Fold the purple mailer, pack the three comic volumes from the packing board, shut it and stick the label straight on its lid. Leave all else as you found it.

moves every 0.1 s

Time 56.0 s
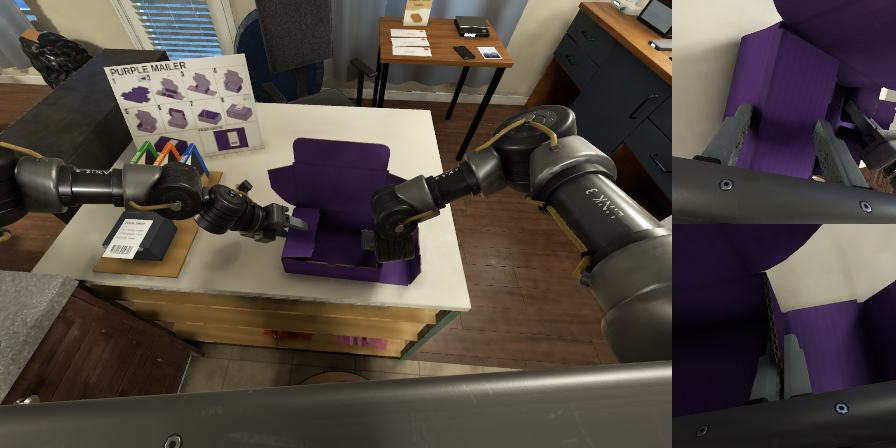C555 R530667353504582557600500494004e575572333 L473650349555578530583444494053e382567313

L498505502
R498508502 L500504502500500498500
hold
hold
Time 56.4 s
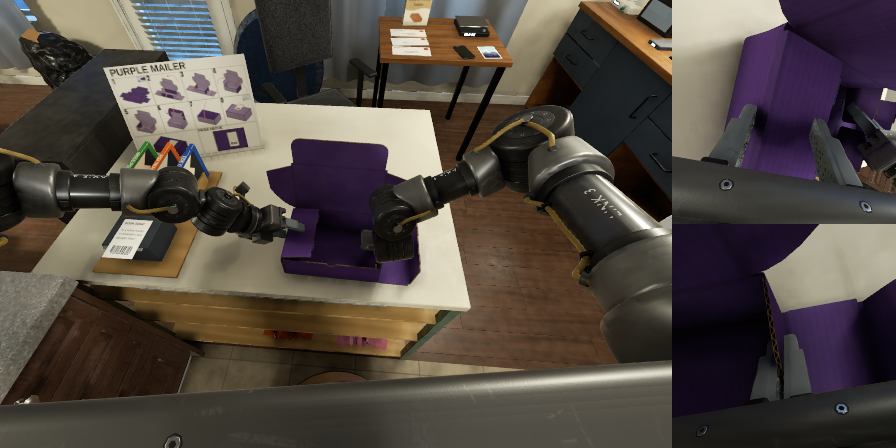C555 R529667353504582557600500493003e574573333 L472651349556577530582443493052e380568311

hold
hold
L503504503502499507500
L505507505504498514500
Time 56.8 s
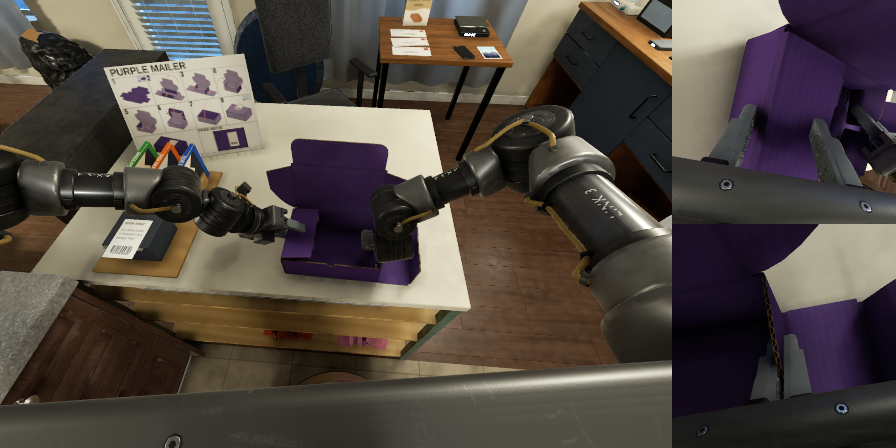C555 R530667353504582557600500494003e574572333 L473652349551580532585449493052e382568312

L506509507506498519500e537486525
L505511507506498519497e543487525
L503513507504499519500
L500515506502500519500
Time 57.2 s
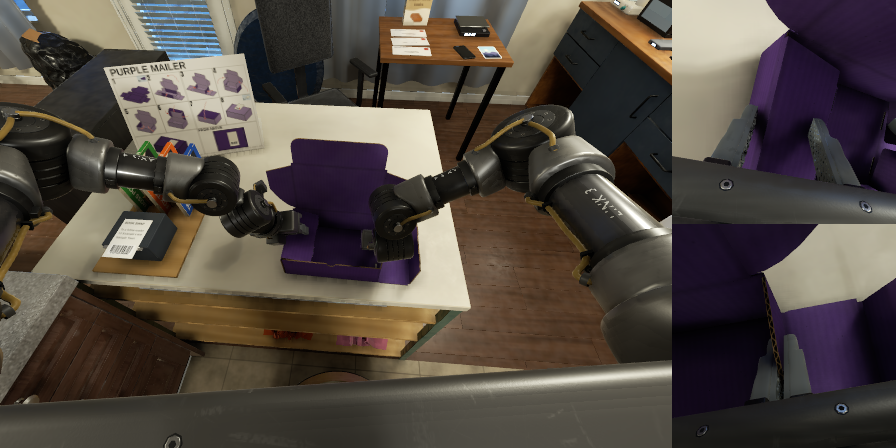C555 R529667353504582557600500493003e574572333 L473656351527588538596474492049e397563322

L498515504502500519497
L495514503502500518500
L495513502501500515497
L495512502501500511500
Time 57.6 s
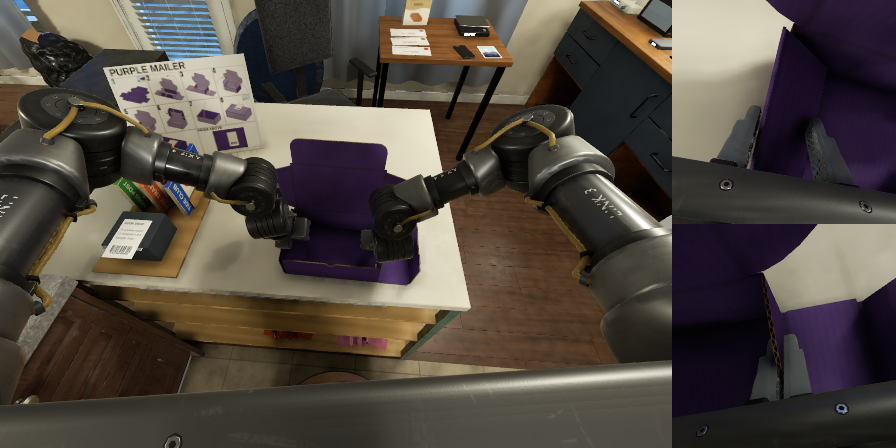C555 R529667353504582557600500493003e573572333 L471661351507591540600496492044e413562327

L494512502501499507497
L494511502
L496511502500500501497
L497511502
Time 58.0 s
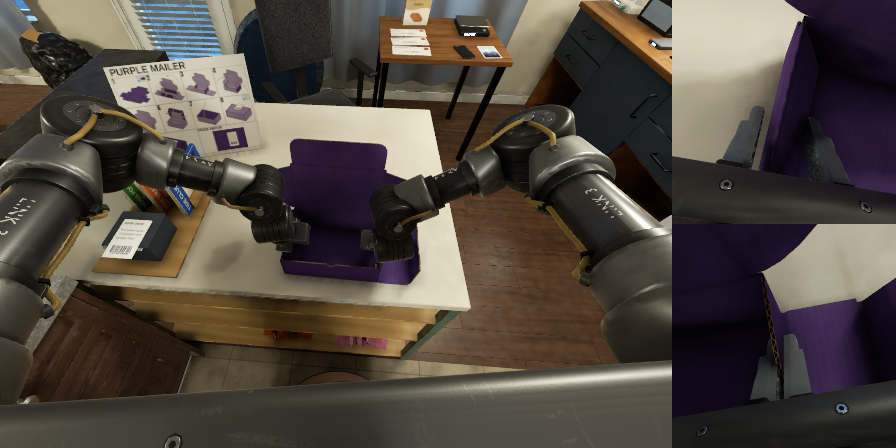C555 R529667353503582557600500494003e574572333 L470665352504591541600500492038e417564327

L497512501499500500497
R499508502503500500506 L497512501
L496513502500500501497
L497512502500500501500
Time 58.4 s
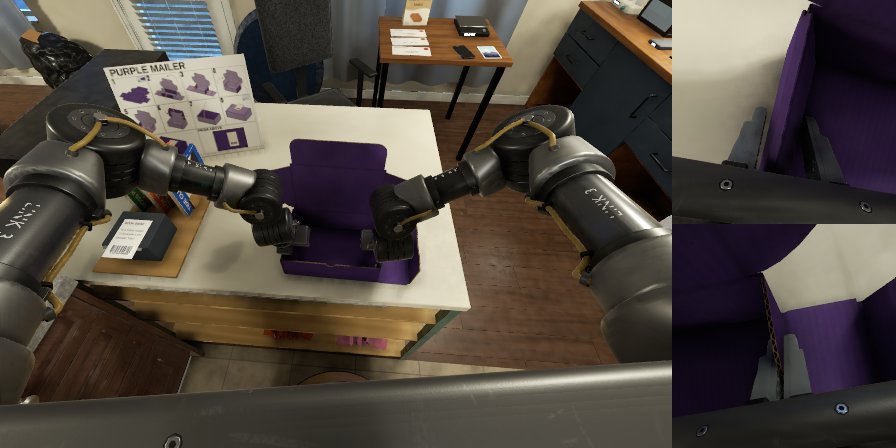C555 R529667353503582557600500494003e574572334 L470668352504591541600499492033e417567327

L496514502500500501497
L497516502
L496515503501500500497
hold
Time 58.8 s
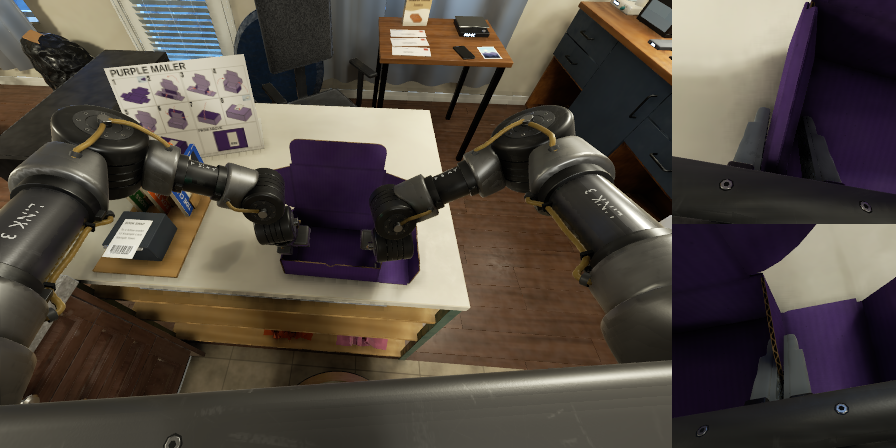C555 R529667354503582557600500494003e573573334 L470669352503593537600500492028e417568327

L497513504504500500497
hold
L497512504504501499497
hold
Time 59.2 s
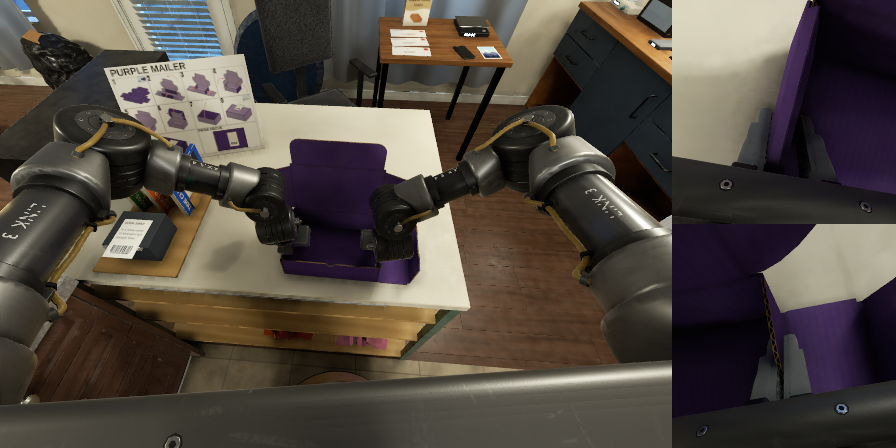C555 R529667354503582557600500494003e574572334 L469669351502593537600501493024e418568327

L497512505505501498497
hold
L498512504505502499497
hold
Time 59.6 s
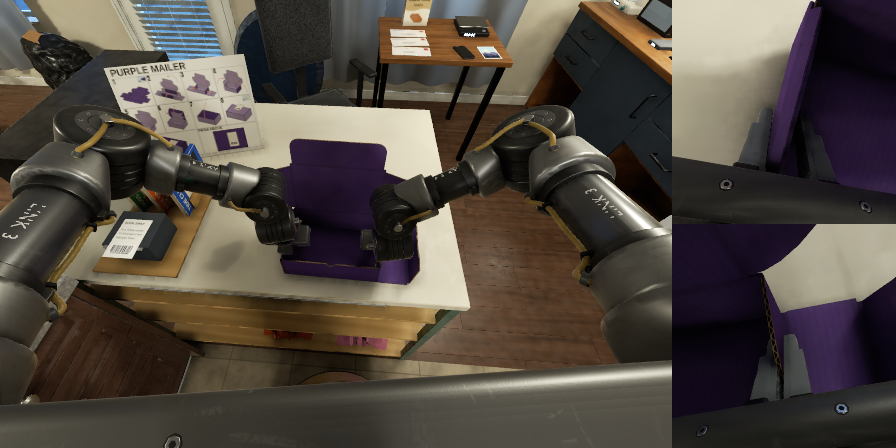C555 R529667354503582557600500494003e574572334 L469669352501593537600501494023e418568327

hold
R499508502503499500513 L498512504505502498490
L498512504505502498490
L500512504505502499491
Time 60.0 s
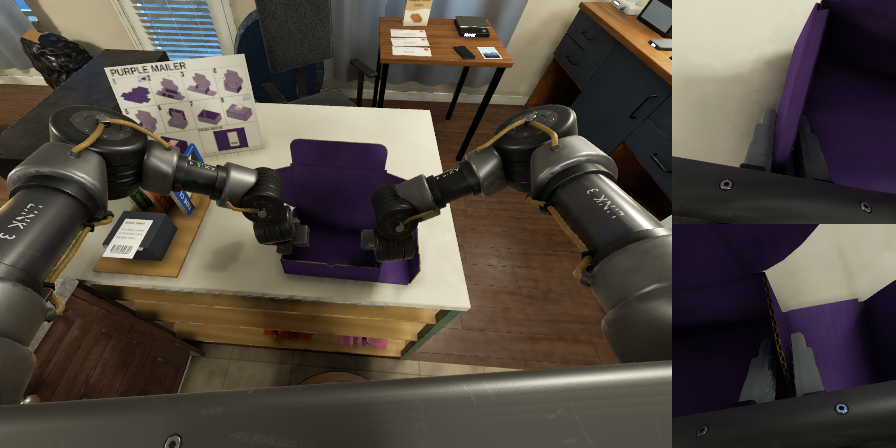C555 R529667353503582556600500495016e575572334 L469669352502593537600500494016e417568327

L500512504505502500492
R500506502503501499540 L500512504505502500492
R500496501503501499540
R500484499503500500540 L502512504504501500494
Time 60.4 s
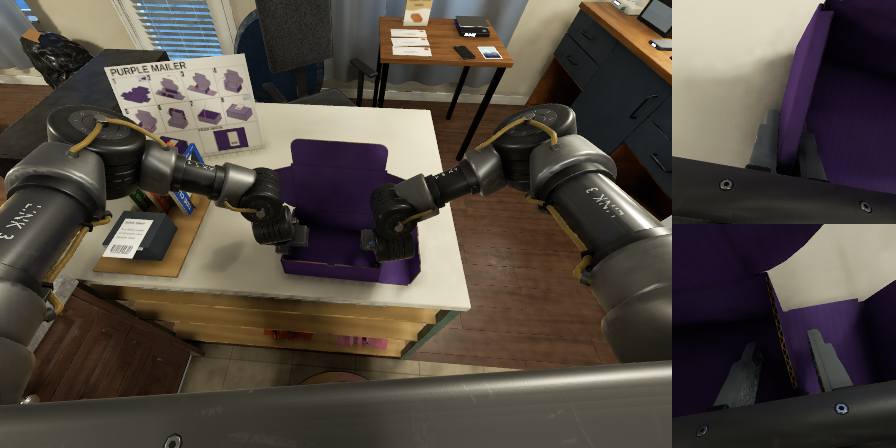C555 R529665353503582557600500494052e574572334 L469669351503593537600500493010e417567327

R501468499503500500540e492477505 L502511504504501500494
R503458498502500500540e485457507 L503511504505501500495
R506456495499501500537e482442506 L503508504505500500495
R510460490496501500500e492444503 L504506504
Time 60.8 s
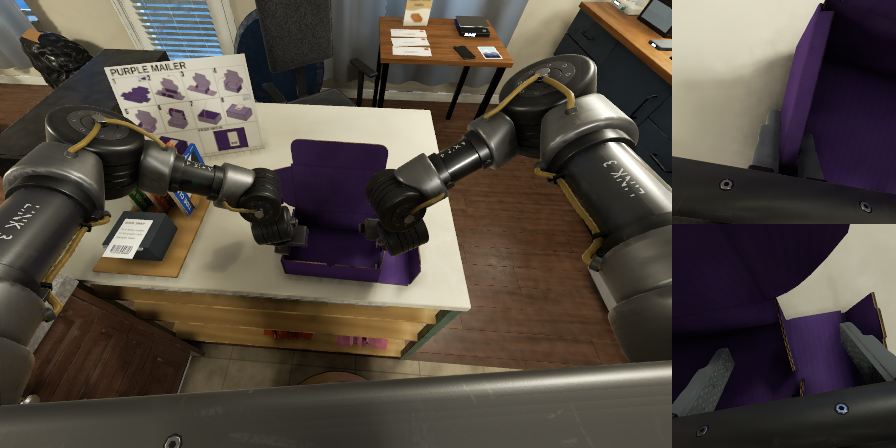C555 R531649350502582557600501494109e570557336 L469669351503593537600500491008e417567326

R515474483486501502500e526459497 L503505504
R518488476476500504500e557480491
R520499471470500506500e569496486
R518502470470499507500e561501484
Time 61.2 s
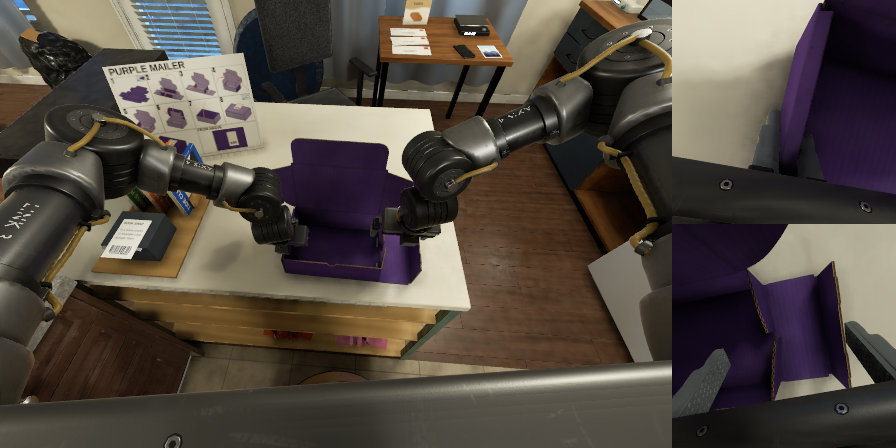C555 R537644339498595530600505493110e586546332 L469669351503593538600500491008e416567326

R513511474475499506500 L501505502504499500500
R508520479481500505500
R504518488489500503500
R502509496
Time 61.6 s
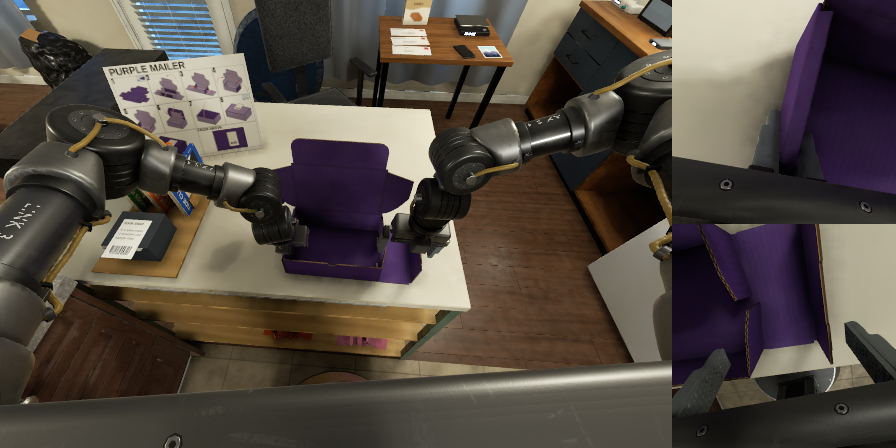C555 R540650332492599508599509492110e599551328 L469669351503593537600500491008e416567326

hold
hold
hold
R499520502500501500500
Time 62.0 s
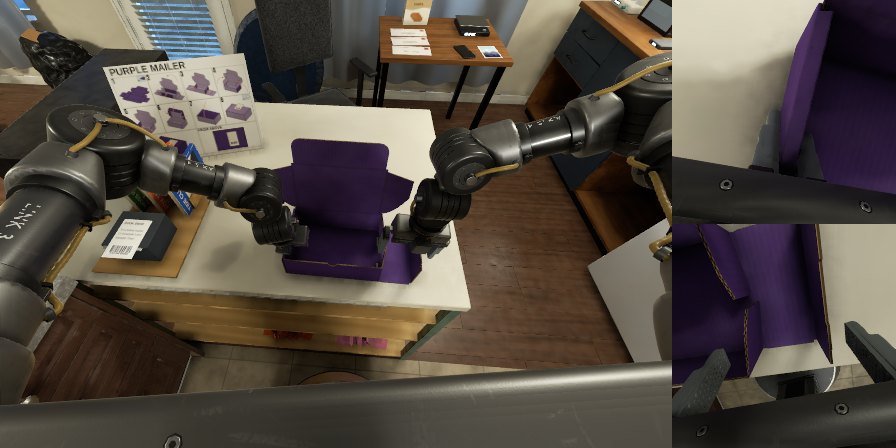C555 R541650332492599508599509492110e600552328 L469669351503593538600500491008e417567326

R498540503500502500500
R495551503
R491547503500501500500e485534502
R491533501500501500500
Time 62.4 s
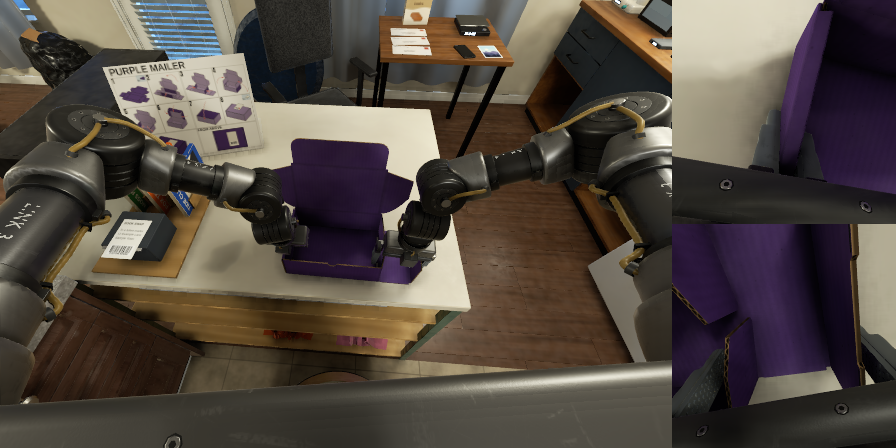C555 R538669333492599507599509490110e596565329 L469669351503593537600500491008e416567326

R493517501
R493506501
R492501501
R491499501
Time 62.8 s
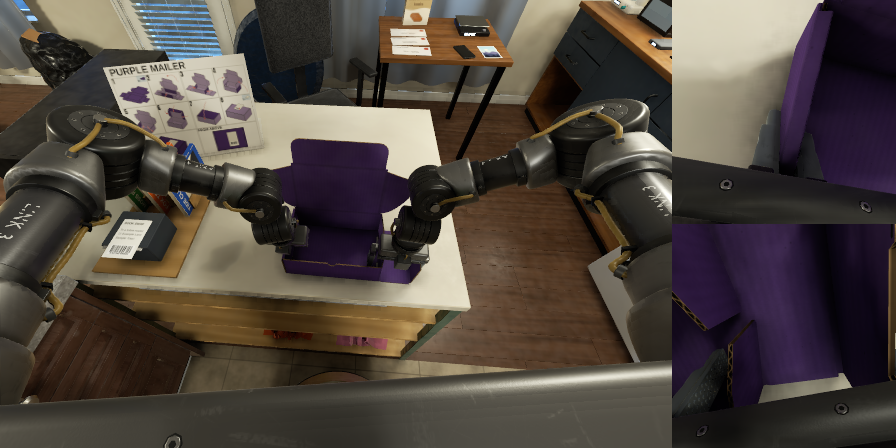C555 R535671333493599508599508489110e592568330 L469669351503593538600500491008e416567326

R493496502
R495491501500500502500
R495486501500500503500
R493481501502500506500
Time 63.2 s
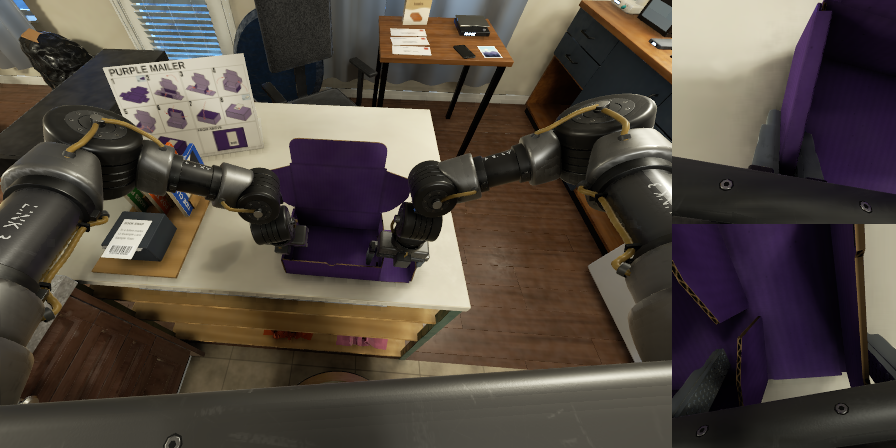C555 R535667333491599508599510489110e592566330 L469669351505593538600499491008e416567326

R491476502503500509500
R489473502504501512500
R486472503506501513500
R483474506507501514500
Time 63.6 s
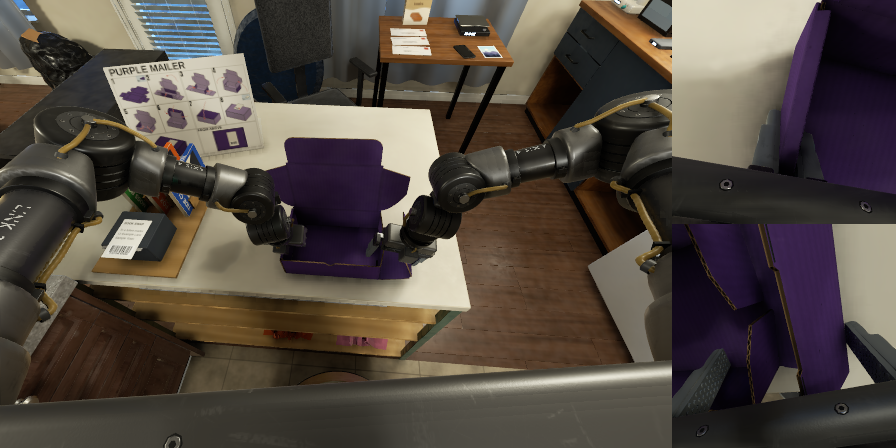C555 R533658333479597514597523490110e602563327 L468669351507592538600497491008e413567326

R480476509507501515500
R477479514507502515500
R478483516508503514500e515506491
R482488517509504513500e515509491
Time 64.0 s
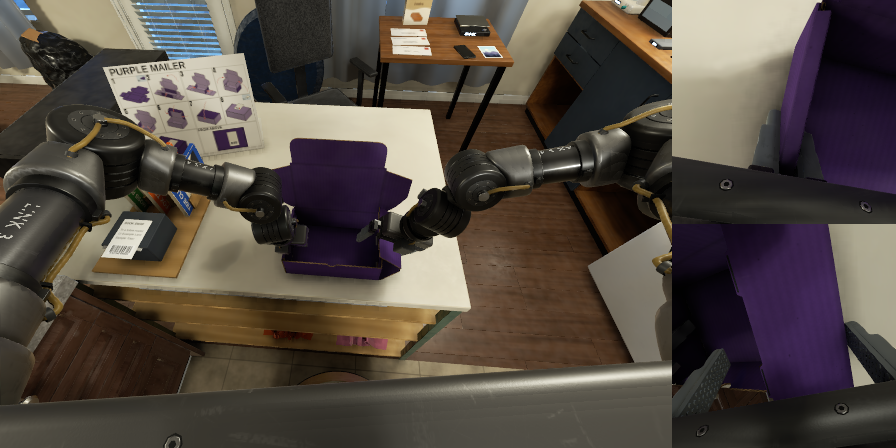C555 R526650339462589525591541490110e609563323 L469669351503593537600500492008e416567326

R483490517510504513500
R485492517510504513500
R488494515509504512481
R496499511506503508500
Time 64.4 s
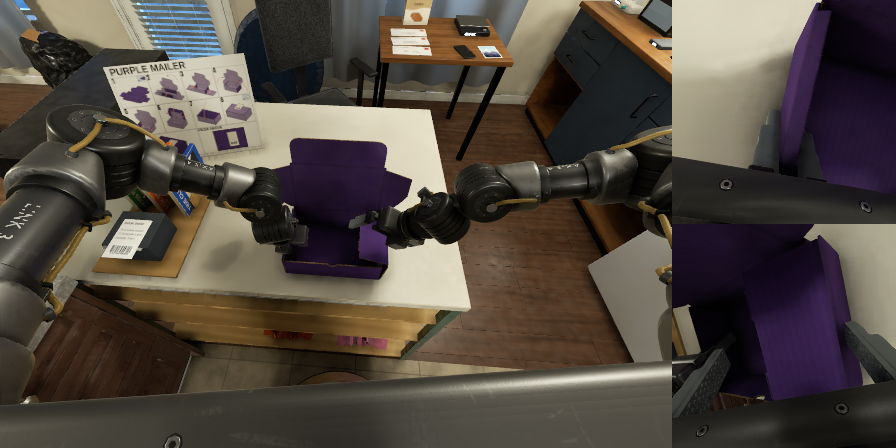C555 R520647345451578538582556491110e614569319 L469669351503593537600500492008e416567326

R504504506503502503461
R508506503
R509507500500500500460
R509507499500500501473
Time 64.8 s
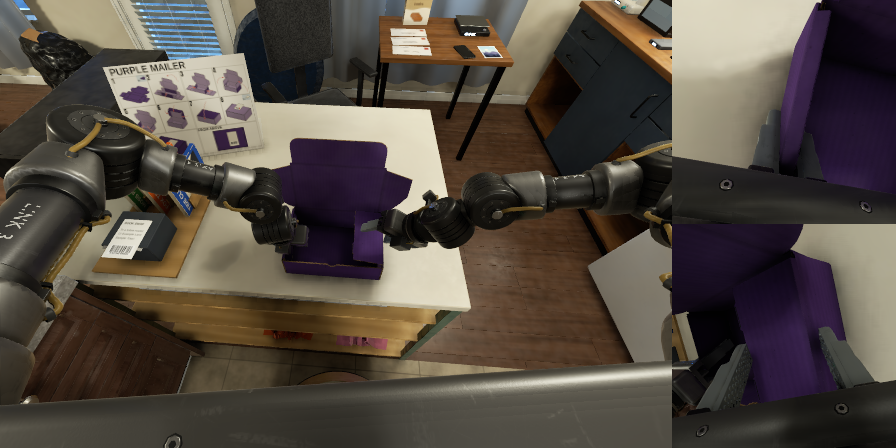C555 R524650345451577540582557491058e618572316 L469669351503593538600500492008e417567326

R508506499500500501500
R504504500
hold
hold
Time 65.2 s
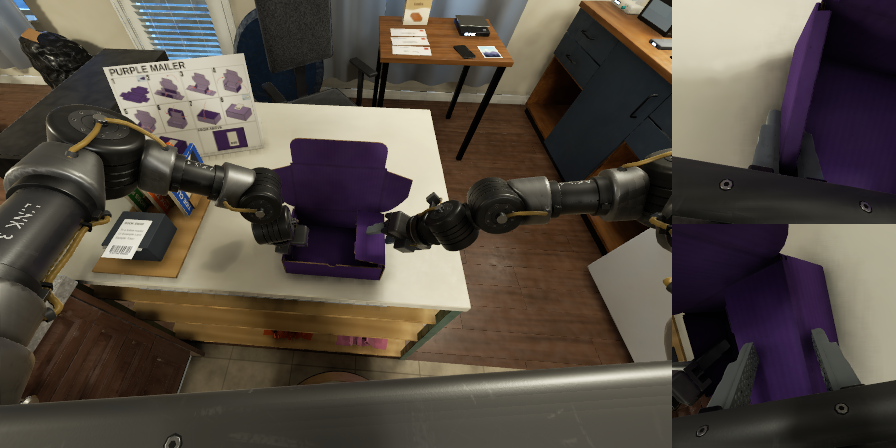C555 R526651345450577540581557491052e620573314 L469669351503593538600500491008e417567326

hold
R499504502501501492500
R497506505501502484500
R496508507502502480497e449481535
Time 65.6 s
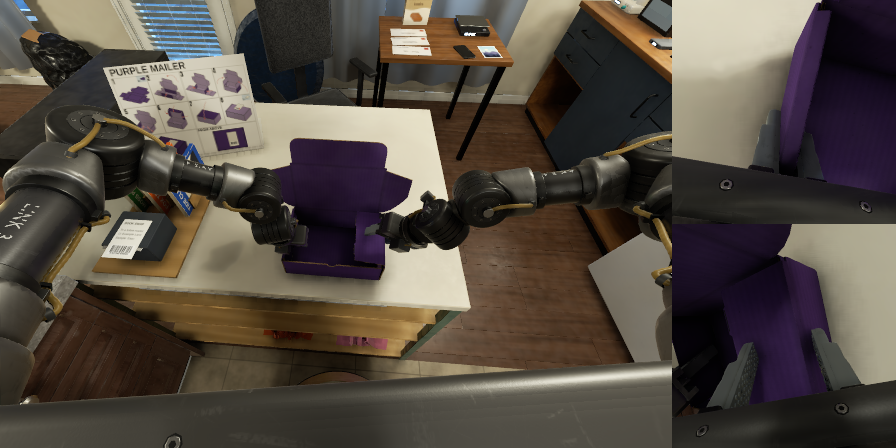C555 R525653346461583541588546490052e614571319 L468669352503593538600500492008e416567326

R498510507502502479500
R501512505501501479500
R503513504500501480497
R505514503499500480500
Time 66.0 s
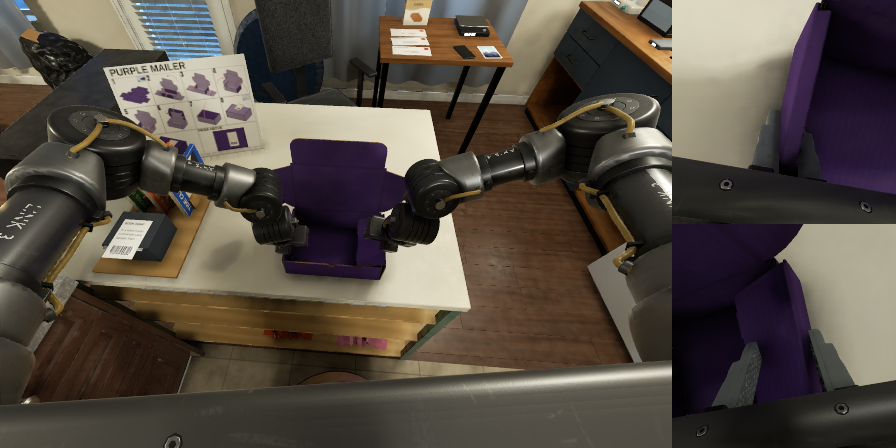C555 R526657347486589542597521490046e593566330 L469669352503593537600500492008e417568326

R506514502498500482497
R506514501498501484500
R509516501499501487497
R509515501499500492500
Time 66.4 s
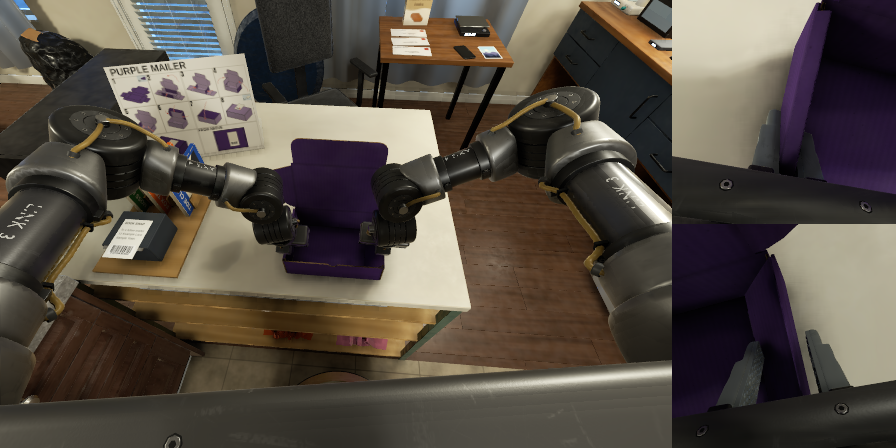C555 R528662347503591540599502489042e577566334 L469669351503593537600500492008e417567326

R506511501500500496497
R504511500
R504512500500500499497
R505513500
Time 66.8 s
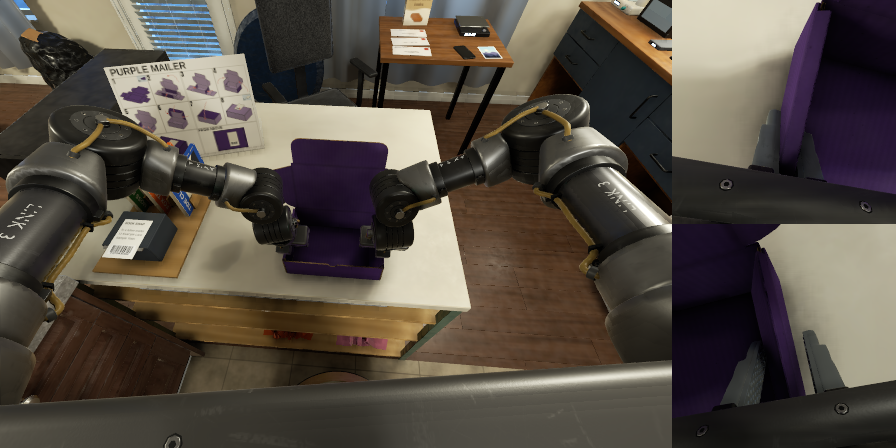C555 R528666348504591541599501490037e576568333 L469669352503593537600500492008e417568326

R505513500499500499497
R505513500
R504512500500500499497
R504513500500500499500
